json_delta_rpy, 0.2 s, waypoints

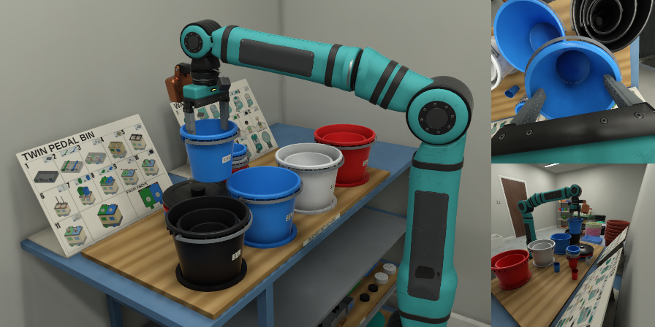R 576 109 318, 1 0 -100, 9 100 0, 102. Camera -248 1043 722, 56 -74 -37, -80 -59 -4

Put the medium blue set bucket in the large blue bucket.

{"arm": {"position": {"x": -54.8, "y": -48.8, "z": 9.1}, "rotation": {"roll": 0.0, "pitch": 0.0, "yaw": 3.0}, "grip": 0.98}}
